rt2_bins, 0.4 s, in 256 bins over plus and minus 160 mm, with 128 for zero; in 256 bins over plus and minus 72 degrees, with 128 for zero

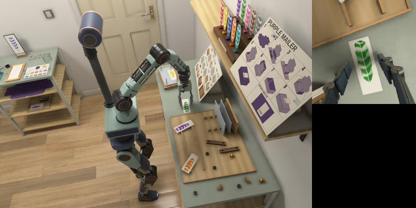R 454 165 39, -2 -22 -98, -99 11 -1, 65. Base. Camera 222 -1045 1399, 0 68 -73, 98 -14 -12

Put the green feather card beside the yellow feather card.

0 129 128 115 128 129 128 136 128 128 128
